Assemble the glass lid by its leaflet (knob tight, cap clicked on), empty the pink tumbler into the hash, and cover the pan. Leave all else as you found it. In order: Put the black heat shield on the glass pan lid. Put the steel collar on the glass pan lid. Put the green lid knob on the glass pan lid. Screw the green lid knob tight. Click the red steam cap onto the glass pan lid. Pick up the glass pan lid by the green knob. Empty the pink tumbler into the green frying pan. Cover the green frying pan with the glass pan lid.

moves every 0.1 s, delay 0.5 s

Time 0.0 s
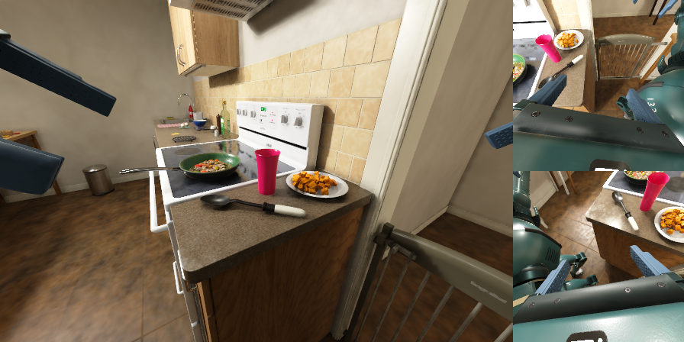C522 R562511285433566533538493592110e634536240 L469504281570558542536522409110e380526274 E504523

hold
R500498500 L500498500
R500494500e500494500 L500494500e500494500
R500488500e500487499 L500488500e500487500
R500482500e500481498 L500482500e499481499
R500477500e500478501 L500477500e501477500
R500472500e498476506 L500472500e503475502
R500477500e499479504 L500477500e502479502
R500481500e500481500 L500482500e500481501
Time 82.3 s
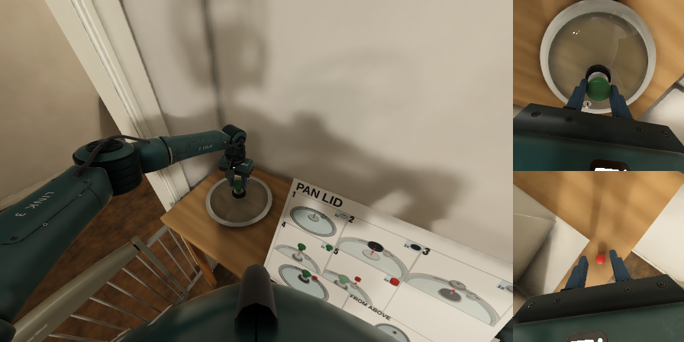C542 R624633274487588545596500529040e621540189 L484622364501600500406501535040e435550309 E500542

hold
L500500499500497500500
L500500499500479500500
L500500500501458499500
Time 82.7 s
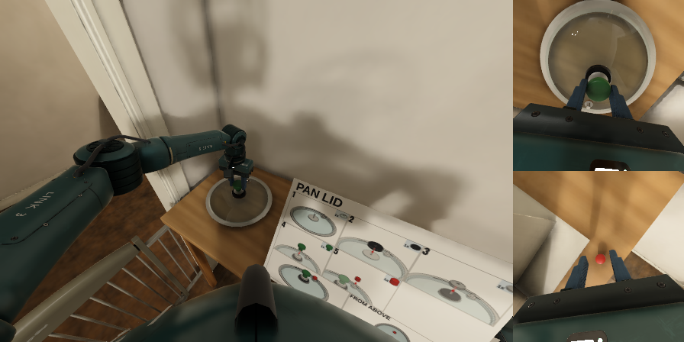C542 R624633274487588545596500529040e621540189 L484622364500600500408501538041e436550309 E500542

L501500500501447499500
L500500500501444499500
L500500500500444500500
L500500500500444500500
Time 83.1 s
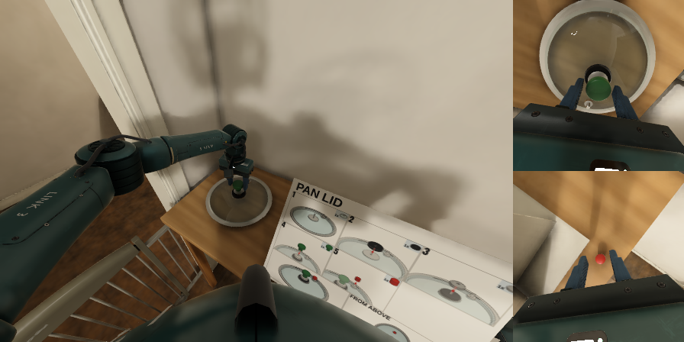C542 R624633274487588545596500529040e621540189 L484622365500600500407500537053e436550309 E500542

L500500500501445499500
L500500500501444499500
L500500500501444499500
L500500500500445500500
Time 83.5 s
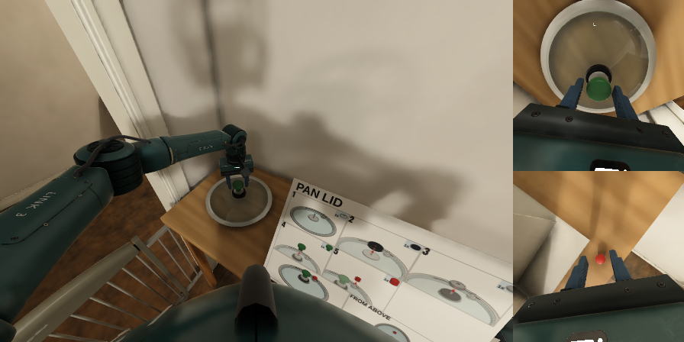C542 R624633274487588545596500529040e621540189 L484622365500600500409500459053e436550309 E500542

L500500500500445500500
L500500500501444499500
L500500500501444499500e498497500
L500500500501444500500
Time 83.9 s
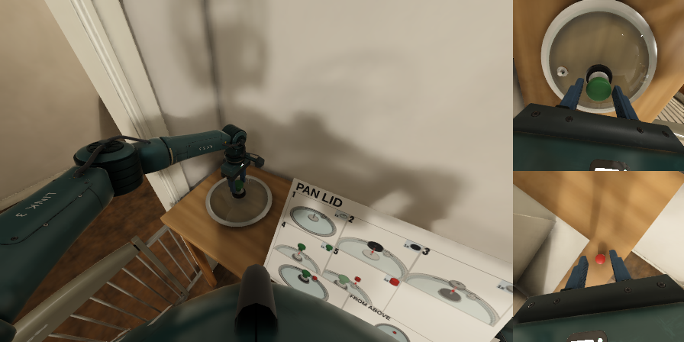C542 R624633274487588545596500529040e621540189 L484622365500600500468500405053e436550309 E500542

L500500500501445500500
L500500500501445499500
L500500500500444499500
L500500500500444499500
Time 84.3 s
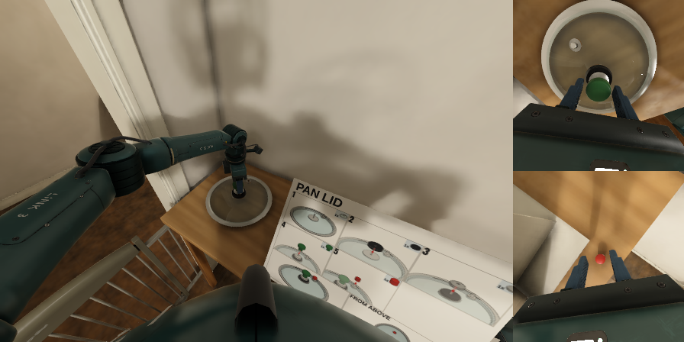C542 R624633274487589545596500529040e621540189 L484622364500600500537500407053e436551309 E500542

L500501500500444500500
L500500500501445500500
L501500500501445500500
L500499500501445499500
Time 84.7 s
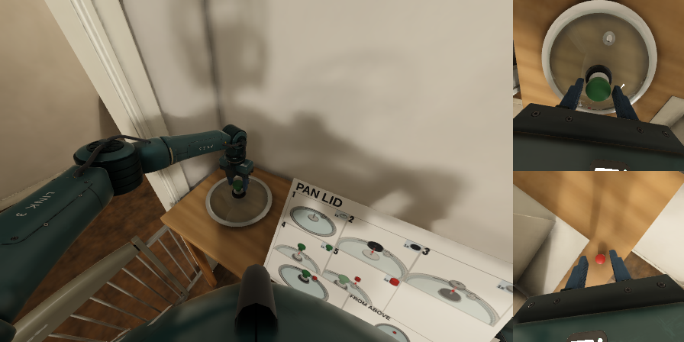C542 R624633274487588545596500529040e621540189 L484622364500600500593500464053e435550309 E500542

L500500500500444499500
L499500500500447500460
L500500500500464500460
L500500500500486500460
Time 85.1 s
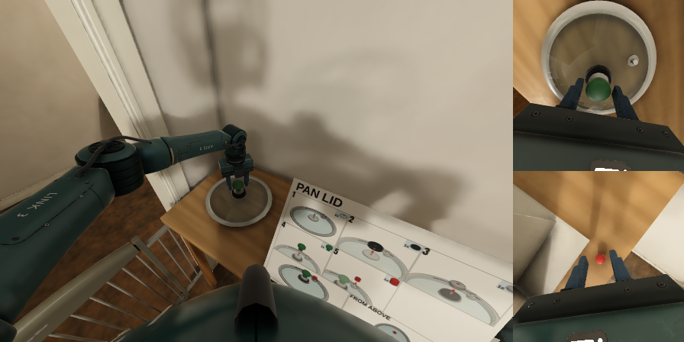C542 R624633274487589545596500529040e621540189 L484622364500600500590500543053e436550309 E500542

L500500500500498500460
L500500500500503500500
L500500500500522500500
L500500500500544500500
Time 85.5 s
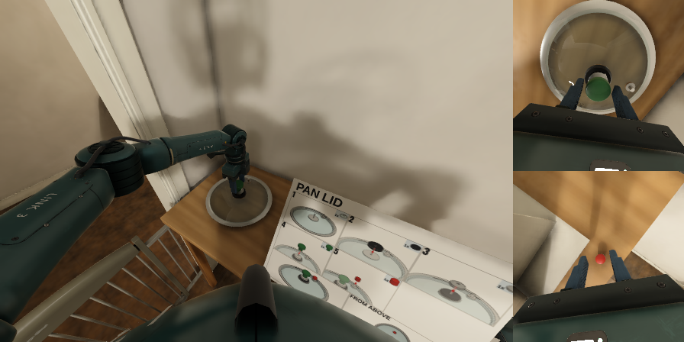C542 R624633274487589545596500529040e621540189 L484622365500600500532500595049e436551309 E500542

L500500500500556501500
L500501500499558501500
L500501500499558501500
L500501500499558501500
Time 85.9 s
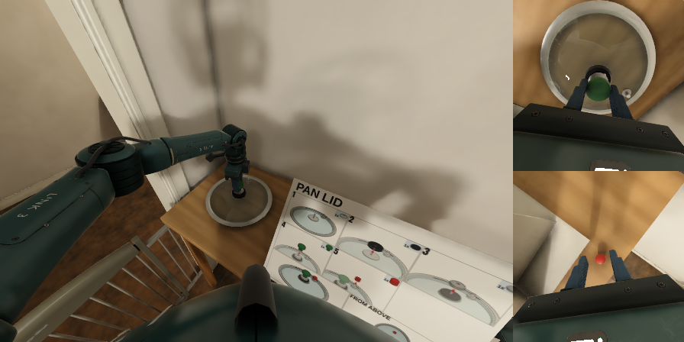C542 R624633274487589545596500529040e621540189 L484622364500600500521500598040e436551309 E500542

L500501500499559501500
L500501500499558502500
L500501500499559502500
L500501500500559502500
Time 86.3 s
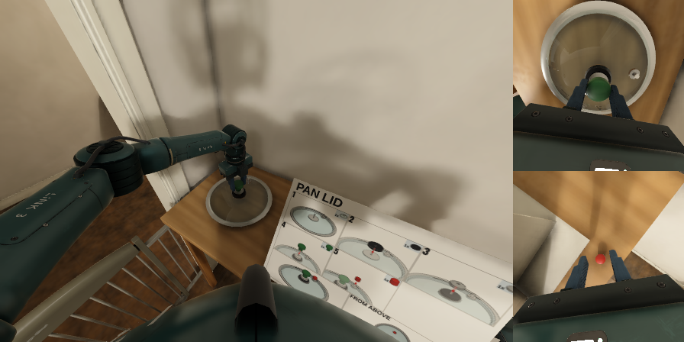C542 R624633274487588545596500529040e621540189 L484622365500600500581499559040e435550309 E500542

L500501500500559502500
L500501500500559502500
L500502500501558502500
L500502500501558502500
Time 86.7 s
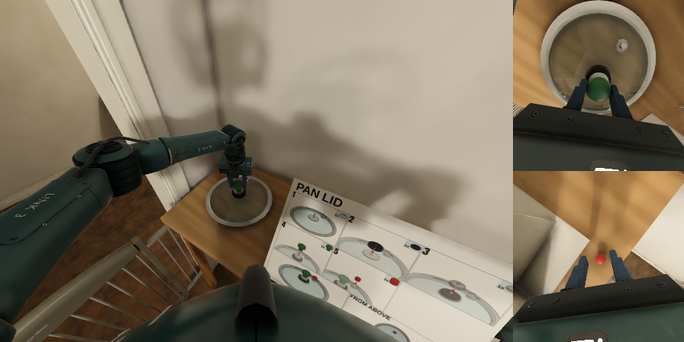C542 R624633274487588545596500529040e621540189 L484622365502600500595499468040e435551309 E500542

L500502500501558502500
L500502500501559501500
L500502500500559501500
L500502500500559501500
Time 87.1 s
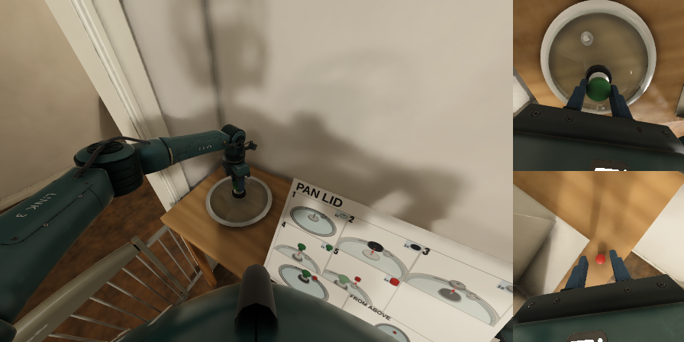C542 R624633274487588545596500529040e621540189 L484622364501600499547499412040e436551309 E500542

L500502500500559501500
L500502500500558501500
L500502500499551501500
L500502500499542501500
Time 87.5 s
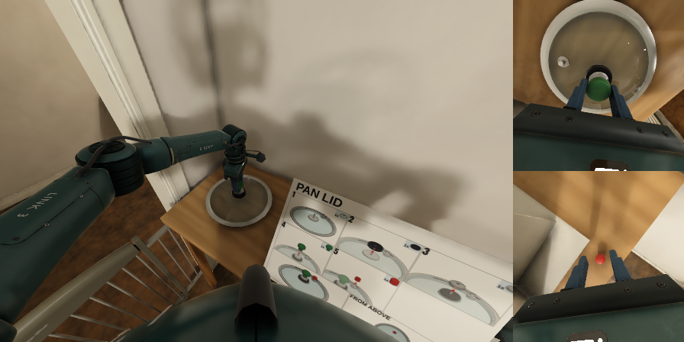C542 R624633274487588545596500529040e621540189 L484622364500600499455500411040e436550309 E500542

L500502500499537501500
L500502500500535501500
L500502500500525501500
hold
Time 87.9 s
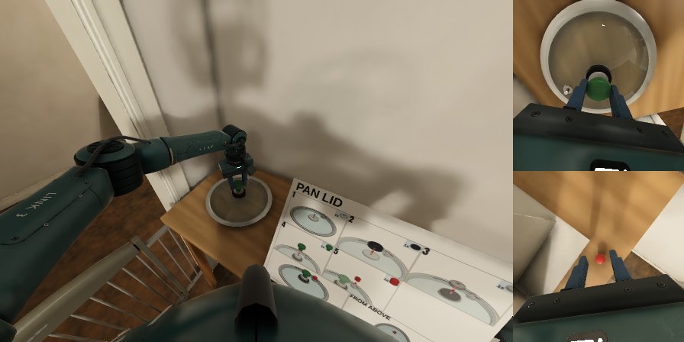C542 R624633274487588545596500529040e621540189 L484622365500600500406500465040e435550309 E500542

L500500500500500500500
hold
hold
hold
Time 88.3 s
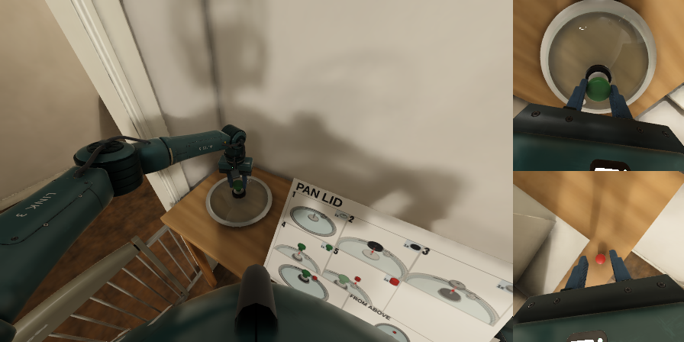C542 R624633274487588545596500529040e621540189 L484622365501600500403501523040e435550309 E500542

hold
hold
L500496500
L500493500500497500500
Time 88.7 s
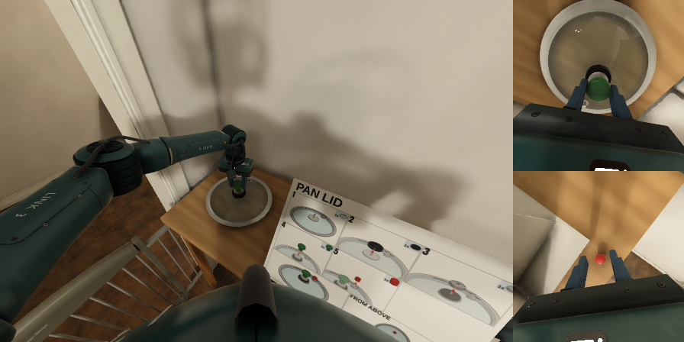C542 R624633274487589545596500529040e621540189 L484622364501600500403501526040e435550309 E500542

L500492501500489500500
L500494501500478500500
L501497500500465499500
L501495500501455499500
L500495499501450499500
L500496500500450500500
L500498500500451499500
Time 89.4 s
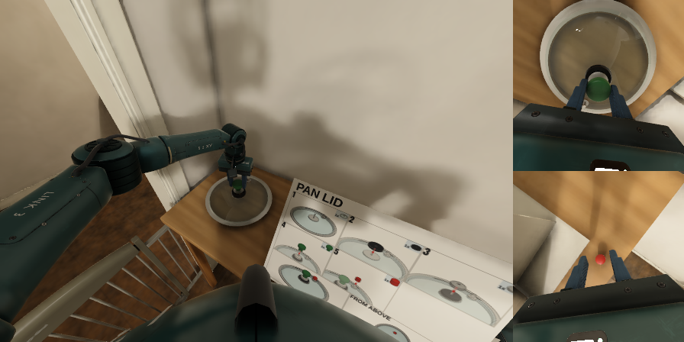C542 R624633274487589545596500529040e621540189 L484621364500600500401501514040e435549309 E500542

L500498500500450499500
L499498499500449500500
L500498499500450500500
L501497500501450500500
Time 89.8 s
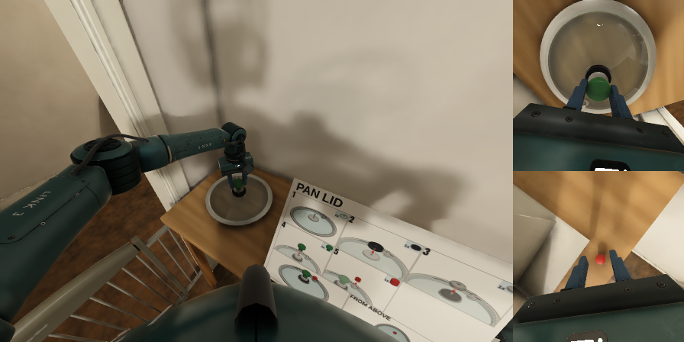C542 R624633273487589545596500529040e621540189 L484620364501600500414501449040e435549309 E500542

L500497500501449499500
L500497500500449499500
L500498499500450499500
L500498499500450500500
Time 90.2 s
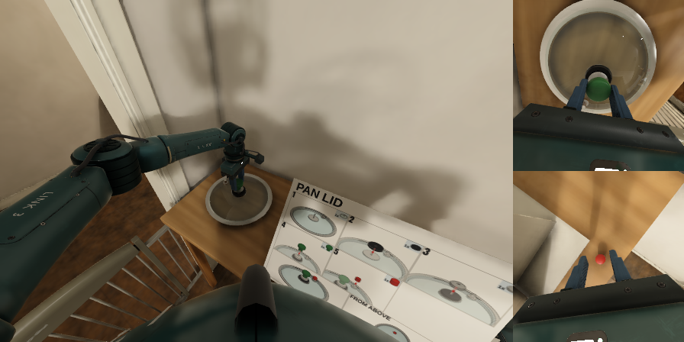C542 R624633273487589545596500529040e621540189 L484620364501600500463500407040e435550309 E500542

L500498500500449500500
L500497500500449500500
L501497500501451500500
L500497500501460500500
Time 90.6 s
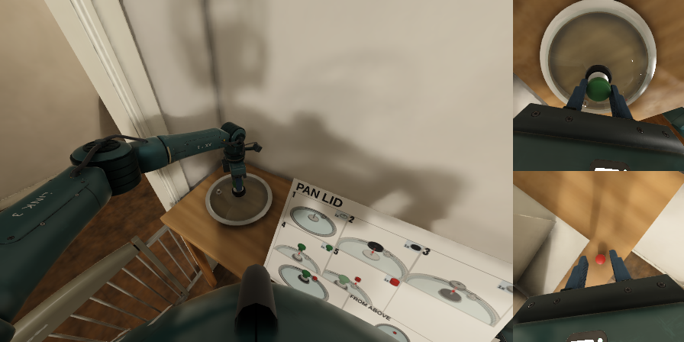C542 R624633273487589545596500529040e621540189 L484620365501600500537500407040e435550309 E500542

L500498499500471499500
L500501499500485499500
L500503500500495500500
L500503500
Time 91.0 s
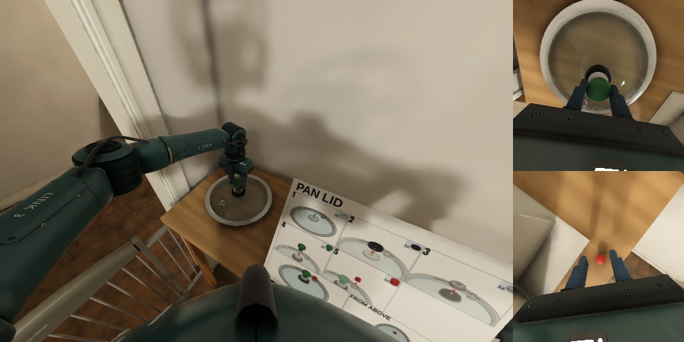C542 R624633273487589545596500529040e621540189 L484620364500600500594499467040e435550309 E500542

L500501500
L501500499500500500500
hold
hold
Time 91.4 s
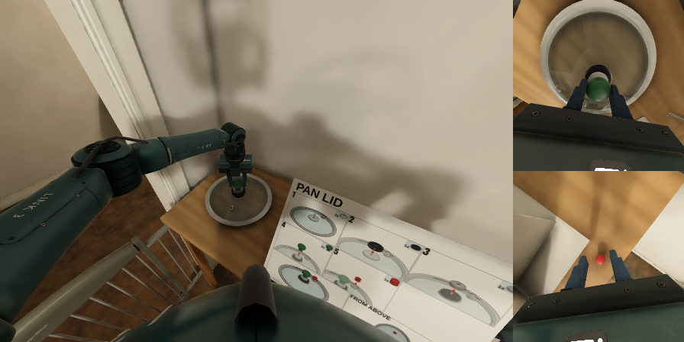C542 R624633273487589545596500529040e621540189 L484621364501600500600499502040e435551309 E500542

hold
hold
R500502500
R501505500
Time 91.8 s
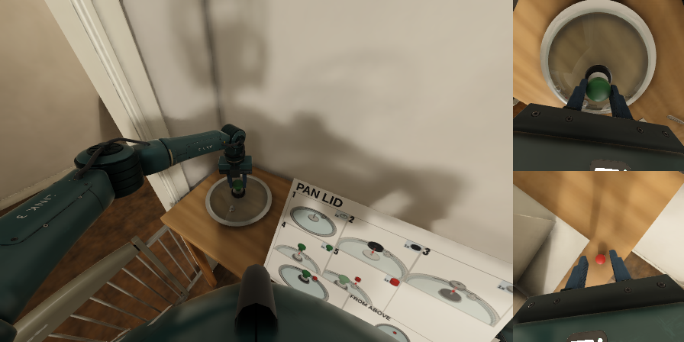C542 R624633273487589545596500529040e621540189 L484622365501600500600499503040e435551309 E500542

R501506500
R500506500
R500505500
R501505499
R501506499
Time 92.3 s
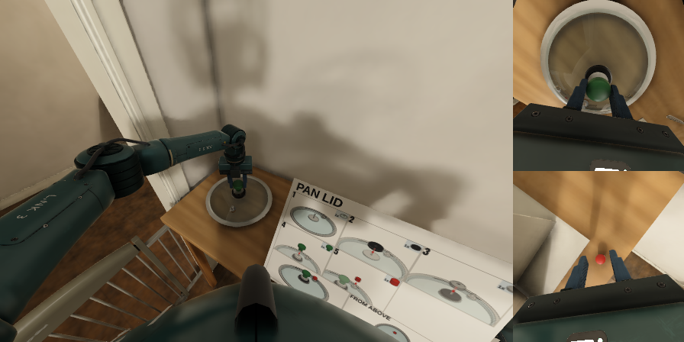C542 R624634274487589545596500529040e622540189 L484622365501600500600499503040e435551309 E500542

R500506500
R500505500
R500505500
R500506500
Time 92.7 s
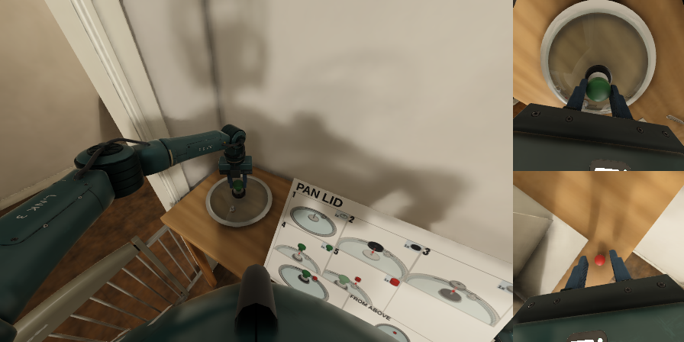C542 R624636274487588545596500529040e622541190 L484622365501600500600499503040e435551309 E500542

R500506500
R500500500 L500498500500501500500
hold
R501500500
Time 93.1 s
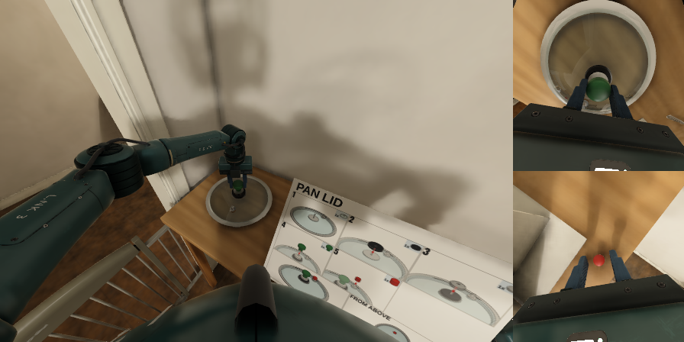C542 R624638274487589545596500529040e623541191 L484622365501600500600499503040e435551309 E500542

hold
hold
hold
R500499499500501500494
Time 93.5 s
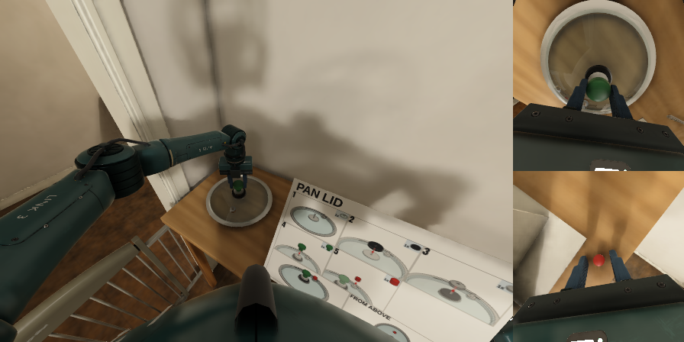C542 R624639274486588545596500529040e623542192 L484622364502600500600498503040e435552309 E500542

R500498499500501500460
R500499500500500500500
hold
R500500500
hold
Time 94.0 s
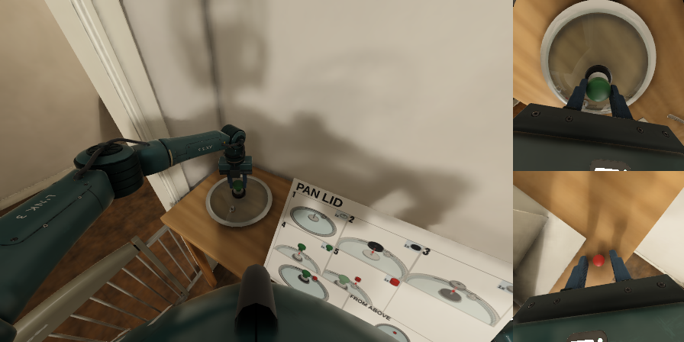C542 R624639274487589545596500529040e623541192 L484622364502600500600498502040e435551309 E500542

hold
R500495501 L500500500500499500518
R501488503500499500500
R502478507500497500500
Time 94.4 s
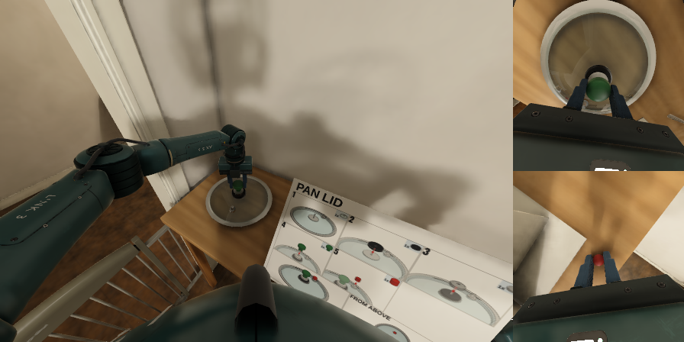C542 R624638274487589545596500529019e623541192 L484622364502600500600498502040e435551309 E500542

R504469514501495501500e498497497
R504462524501492501500e502499503
R503458532501490501500e507500511 L500500500
R499458540501488500500e512502520 L500498500
R494460544501488500500 L500496500
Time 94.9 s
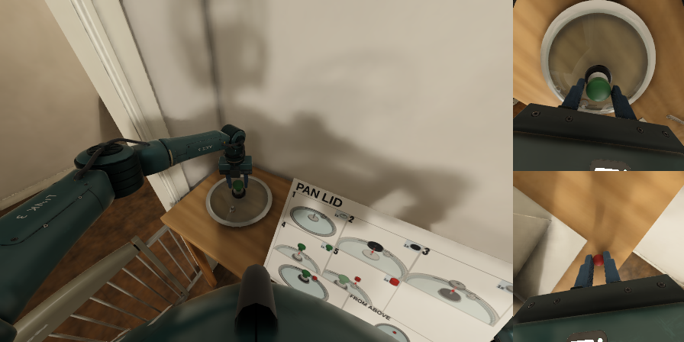C542 R625635275486589544596500529019e623540192 L484622365502600500600498503053e435552309 E500542

R485465546501488500500 L500490500
R477470546501489501500 L499484500
R468475545500492500500 L495479502502501500500
R460479542500494500500 L490477503504502500517
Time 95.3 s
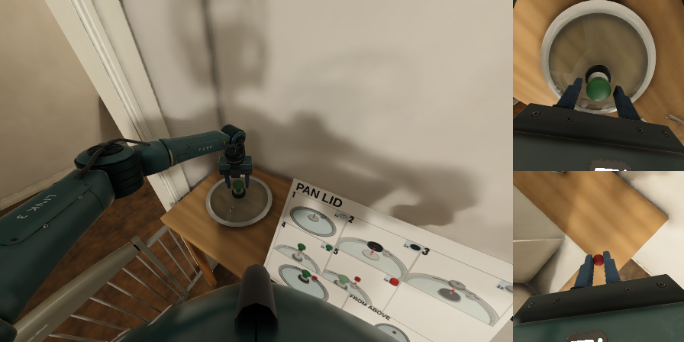C542 R626619285480588543591500541019e624539193 L484622365502600500600498503058e435552309 E500542

R453483539500496500500 L481479505507503500500
R448486536500497500500 L473483507510504500500
R446488533499499499500 L466487510512505500500
R444489532 L461488511513506499500
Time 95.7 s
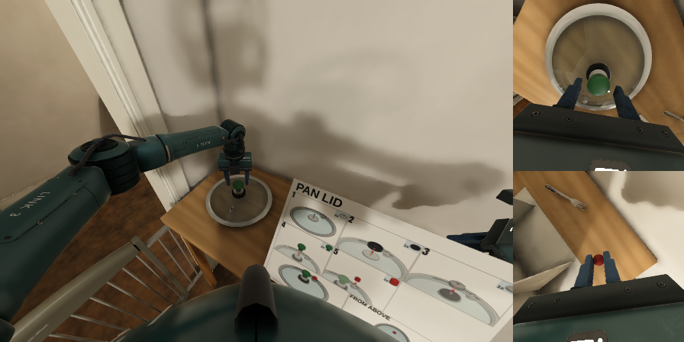C542 R617603307472588540582500557019e632539211 L483616365502600501600498503058e433548309 E500542

R444491529499502499500 L459490511514507499500
R443492526498503499500 L459490511515507500500
R443491525498504499500 L464490510513506500500
R444491524498505498500 L470491509511505499500
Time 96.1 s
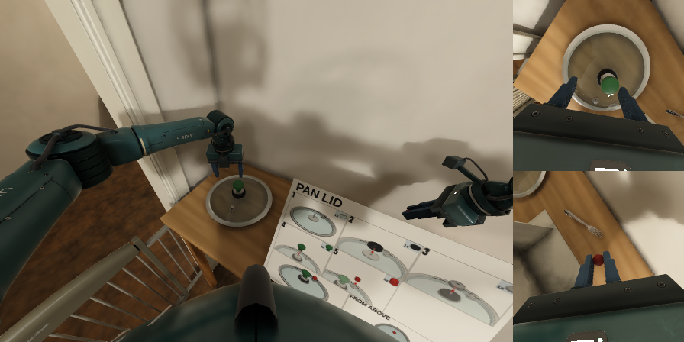C542 R598597321471588538580500560019e635538225 L475609367502599512600498498075e424544308 E500542

R443490523497507498500 L479494506508504500500
R442489521496508498500e467481561 L486497503505502500500
R442488520496510498500e459477560 L493499502502501500500
R443487518496511498500e455483554
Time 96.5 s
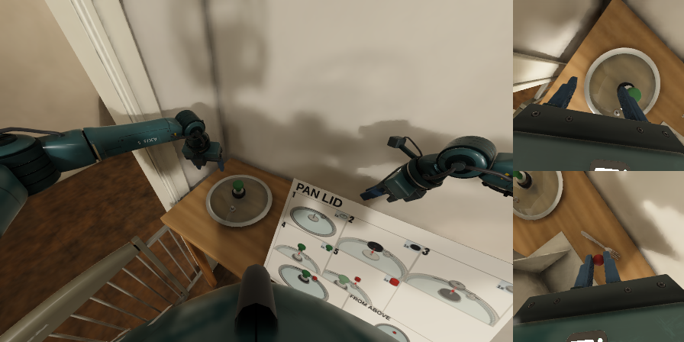C542 R571593334474590536582500557019e632538255 L456604372505594534599499487075e403542299 E500542

R441490514496513498500e450488549
R440493511496515498500
R439500506497515499500
R439507502499515500500
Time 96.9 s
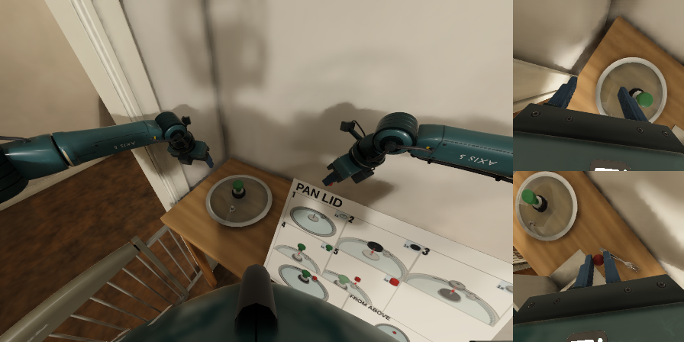C542 R550589342480592534587500549019e623535275 L449602374507591542599500483075e397542295 E500542

R443518498501514500500
R446525495503513500500
R449532493505512501500
R453536492506510501500e450515510
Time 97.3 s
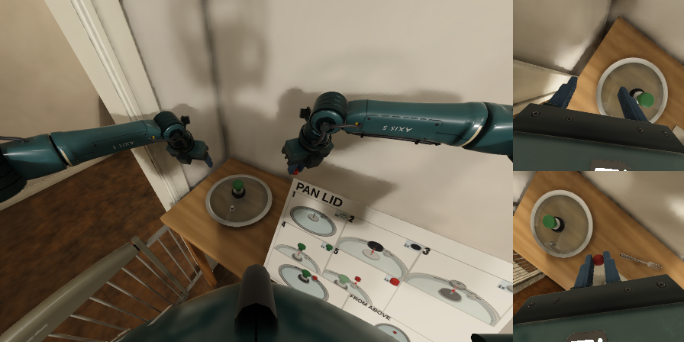C542 R525585347490594531595500531019e602528296 L449602374507591542599500483075e397542295 E500542

R459540491506508501500e455519506
R464540491506507501500
R472539492505505501500
R478534493504503500500
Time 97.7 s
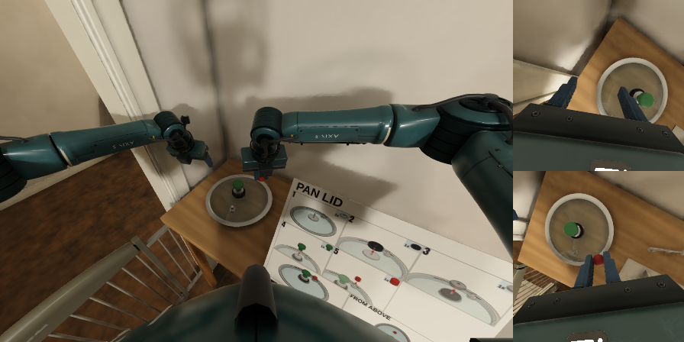C542 R498595346497593535600499509019e572532309 L449602374507591542599500483075e397541295 E500542

R485529495503502500500
R490524497502502500500
R494519498
R497513498501500500500
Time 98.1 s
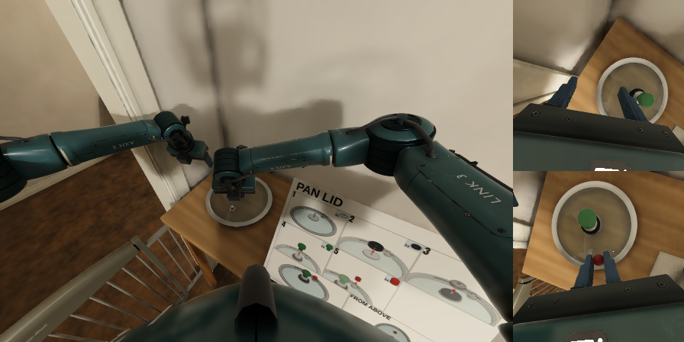C542 R483609343500591542600500499019e558539311 L449602374507591542599500483075e397542295 E500542

R499508499
R500504500
hold
hold
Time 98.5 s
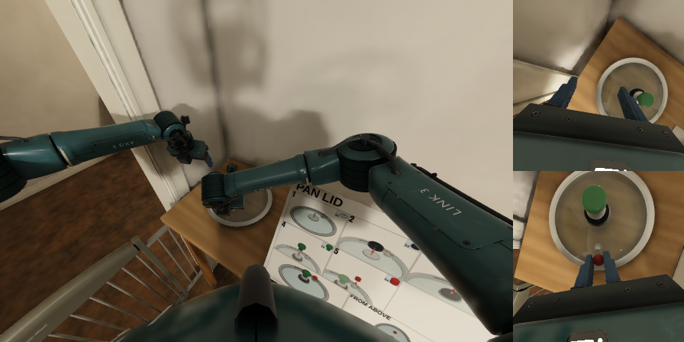C542 R477621341502589546600500495019e548547310 L449602374507591542599500483075e397541295 E500542

R500500500
hold
hold
R500500501
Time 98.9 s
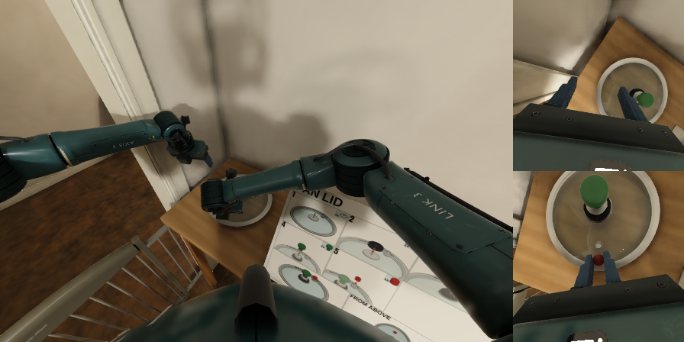C542 R477624341502589546600500496019e546550309 L449602374507591542599500483075e397541295 E500542

R500500503
R501501505500501500500
R501501506
R501501506
R501500505
R501501505
R501501506
R501501506
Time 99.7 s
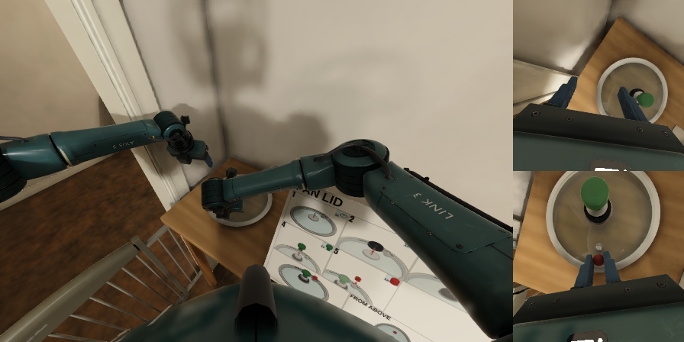C542 R477625342502589546600500495019e546550309 L449602374507591542599500483075e397541295 E500542

R501500506
R501501505
R501502504
R500504502
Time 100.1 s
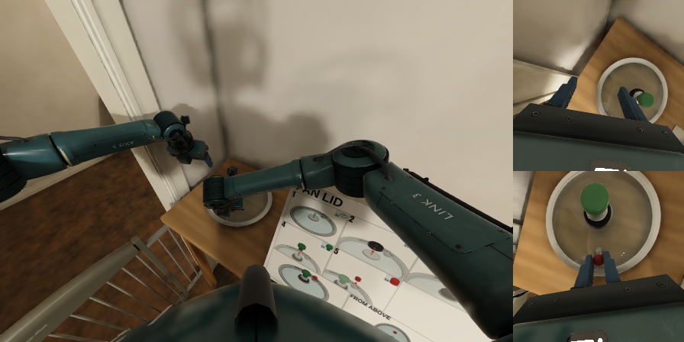C542 R477625345502589546600500495019e546550309 L449602374507591542599500483075e397541295 E500542

R500505501
R500505500
R500505500
R500505500
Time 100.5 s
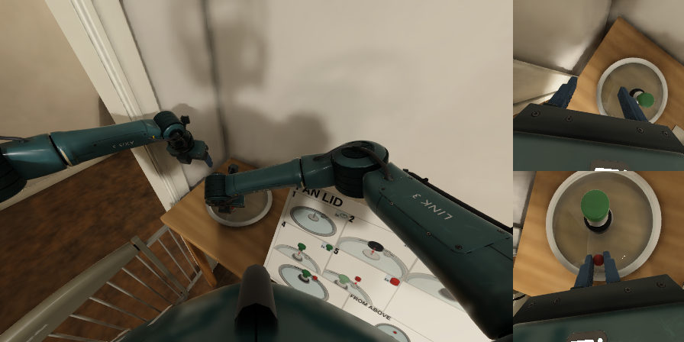C542 R478625347502589546600500495019e546550309 L449602374507591542599500483075e397541295 E500542

R500504500
R500504500
R500506500
R500508500
